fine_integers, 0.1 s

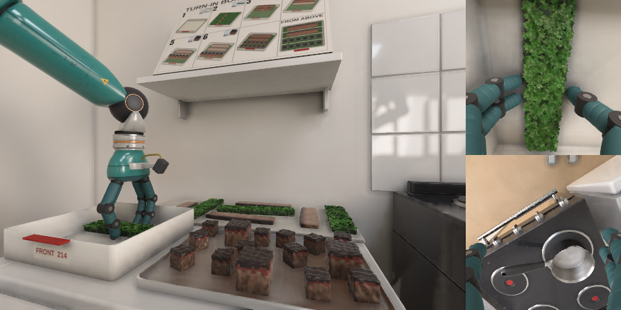R 389 -205 1169, 0 0 -100, 0 100 0, 126, tips 0 -75 146, 12 74 147, -12 74 147. L 330 532 871, 0 0 -100, -89 -46 0, 51, tips 0 35 146, 12 -33 146, -12 -33 146. Base. Head 46 0. Camera 161 65 1008, 70 72 0, 72 -70 0
38941,-20483,116867,50,31389,52,12610,0,-7489,14558,1152,7364,14674,-1151,7364,14674,33018,53155,87053,26856,-16232,3,5081,0,3475,14583,1151,-3300,14625,-1152,-3331,14620,0,0,0,8008,4

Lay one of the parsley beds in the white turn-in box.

38953,-20468,116875,49,31388,51,12610,0,-7487,14559,1151,7360,14675,-1152,7360,14675,33017,53154,87453,26847,-16224,-7,5296,0,3497,14585,1151,-3600,14625,-1152,-3408,14645,2,7,2,8008,18
